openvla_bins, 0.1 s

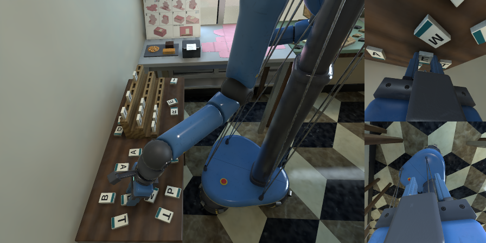R 294 -238 1135, -2 66 75, 81 -44 40, 44. L -161 239 631, -44 69 57, 21 70 -68, 31. Base. Camera 1489, -5 -68 -73

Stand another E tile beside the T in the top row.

128 128 128 128 128 128 118 118 113 128 118 146 141 43 128 128 128
